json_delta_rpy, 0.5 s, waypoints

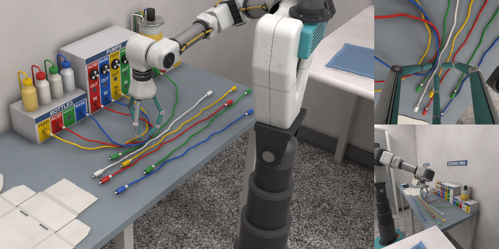R 460 -98 831, 0 0 -100, -95 32 0, 29, tips 0 -20 200, 18 11 200, -18 11 200. Base. Camera -275 1092 1795, 37 -75 -55, -89 -46 3

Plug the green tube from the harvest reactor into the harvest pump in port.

{"arm": {"position": {"x": 12.9, "y": 33.1, "z": -11.6}, "rotation": {"roll": 0.2, "pitch": 0.1, "yaw": 0.5}, "grip": 0.11, "thumb": {"thumb_x": 0.0, "thumb_y": 2.6, "thumb_z": -0.6}, "index": {"index_x": -3.4, "index_y": -1.9, "index_z": -0.6}, "middle": {"middle_x": 3.4, "middle_y": -1.9, "middle_z": -0.6}}, "base": {"forward": 0.0, "left": 0.1, "turn_left": 0.0}}
